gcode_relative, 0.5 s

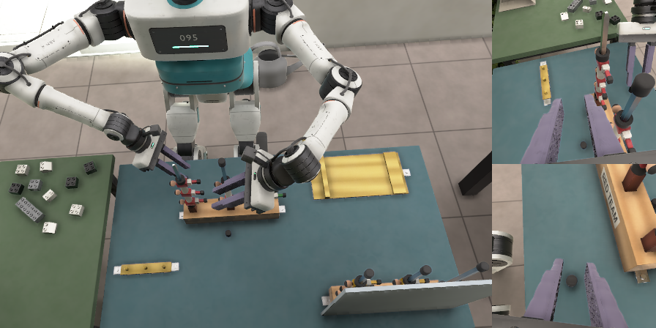R 386 -58 763, 13 56 -82, 98 -22 0, 30. L 574 81 979, -3 -71 -70, -100 5 0, 30. Base. Camera 943 182 1835, -47 -3 -88, 1 100 -4

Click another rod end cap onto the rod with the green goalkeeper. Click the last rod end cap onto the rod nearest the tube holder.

T2 G91 G1 X0.4 Y-0.2 Z-103.7 A0.1 B0.2 C-8.4 S29.8
